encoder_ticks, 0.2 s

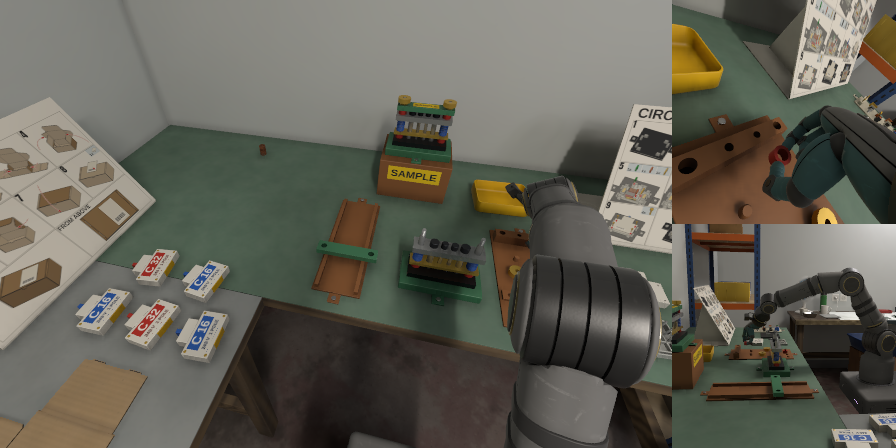R joints -15 26 -30 91 -21 39 75, 574 -141 840, 18 7 -98, 39 -92 0, 8, tips 14 24 90, 15 52 91, 6 37 54. Torso joints 368. Base. Camera 20 178 1345, 71 17 -69, 23 -97 0
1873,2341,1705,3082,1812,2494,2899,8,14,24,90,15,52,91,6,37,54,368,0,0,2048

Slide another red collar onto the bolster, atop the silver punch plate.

1845,2224,1734,3134,1797,2507,2805,0,14,27,89,16,48,89,6,37,54,368,0,0,2048
